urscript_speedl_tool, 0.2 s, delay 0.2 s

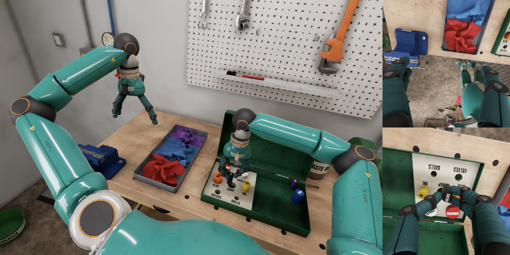R 177 544 525, 0 100 0, -98 0 18, 12, tips 0 -15 145, 12 14 146, -12 13 147. L -180 368 613, 0 100 0, 96 0 -29, 126, tips 0 75 145, 12 -74 147, -12 -74 147. Base. Camera 665, 3 55 83, 100 -5 0

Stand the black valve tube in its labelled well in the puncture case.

speedl(in_tool([0.013, 0.041, 0.073, -0.03, 0.01, 0.02]), a=5) # right
rq_move(255) # right
set_thumb([0.000, 0.000, 0.000]) # right
set_index([0.000, 0.000, 0.000]) # right
set_middle([0.000, 0.000, 0.000]) # right
speedl(in_tool([0.000, 0.000, 0.000, 0.00, 0.00, 0.00]), a=5) # left
rq_move(0) # left
set_thumb([0.000, 0.000, 0.000]) # left
set_index([0.000, 0.000, 0.000]) # left
set_middle([0.000, 0.000, 0.000]) # left
set_base([0.000, 0.000, 0.00])
